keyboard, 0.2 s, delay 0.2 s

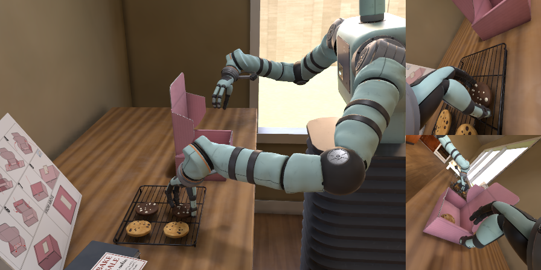R 50 433 1378, -19 93 -32, -47 -37 -80, 40, tips 13 13 105, 18 65 106, 3 66 105. L -68 547 897, 0 100 0, 66 0 -75, 57, tips 13 -1 105, 17 -69 106, 4 -72 105. Base. Camera 1378, -1 37 93, 100 3 0

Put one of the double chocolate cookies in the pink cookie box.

L> d24 r26 w29 e1 x19 thumb 0 -9 0 index 0 6 -1 middle 0 3 0
